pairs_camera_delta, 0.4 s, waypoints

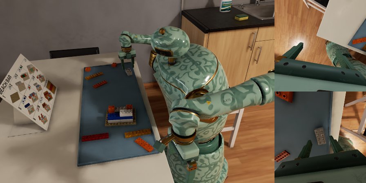R -64 -173 1559, 5 83 56, 94 -23 26, 58. L 137 232 712, 5 82 56, -29 -53 80, 110. Base. Camera 792, -5 -83 -56

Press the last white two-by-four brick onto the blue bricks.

R: position x=-1 y=+3 z=+3 rotation rx=+0.0 ry=+0.4 rz=+0.3 | L: position x=+0 y=+0 z=+0 | base forward=+0 left=+0 turn_left=+0.0
